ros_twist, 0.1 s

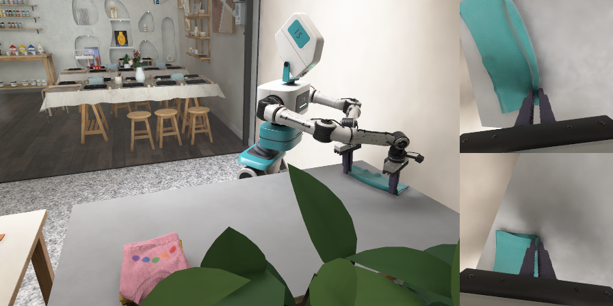R 644 -142 799, 8 19 -98, -35 -91 -21, 8. L 425 -33 797, 11 14 -98, -58 -79 -18, 12. Base. Camera 641 -1549 1478, -48 79 -38, 85 52 0

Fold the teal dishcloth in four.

right_twist: {linear: {x: 0.000, y: 0.000, z: 0.000}, angular: {x: 0.00, y: 0.00, z: 0.00}}
right_gripper: {position: 0.005}
left_twist: {linear: {x: 0.000, y: 0.000, z: 0.000}, angular: {x: 0.00, y: 0.00, z: 0.00}}
left_gripper: {position: 0.006}
cmd_vel: {linear: {x: 0.000, y: 0.000}, angular: {z: 0.00}}
